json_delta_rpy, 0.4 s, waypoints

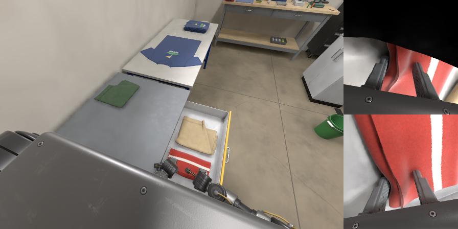R 301 -101 680, 26 -7 -96, 97 -1 26, 43. L 303 87 680, 26 0 -96, 96 -1 26, 43. Base. Head 20 54. Camera 118 25 1554, 55 20 -81, 34 -94 0

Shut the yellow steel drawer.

{"right": {"position": {"x": -10.3, "y": -0.8, "z": 0.3}, "rotation": {"roll": 0.3, "pitch": 5.8, "yaw": 0.1}, "grip": 0.56}, "left": {"position": {"x": -10.4, "y": -0.3, "z": 0.0}, "rotation": {"roll": 0.2, "pitch": 5.9, "yaw": 0.0}, "grip": 0.56}, "head": {"pan": -0.2, "tilt": 0.0}}
